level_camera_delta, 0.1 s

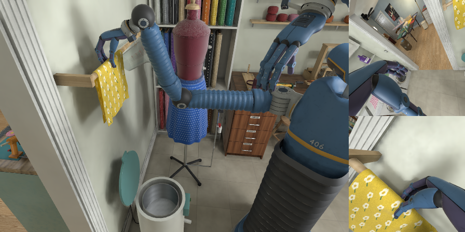R -273 302 826, -31 95 4, -94 -31 12, 26, tips 15 15 144, 24 56 144, 7 56 144, -11 58 139. L 269 220 495, 0 100 0, 78 0 62, 116, tips 15 27 139, 23 -111 142, 6 -111 142, -11 -111 137. Camera 1755, 0 57 82, 100 0 0

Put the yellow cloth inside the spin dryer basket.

R501497499500500500485t500502500i499496498m499496498r501497499 L500500500
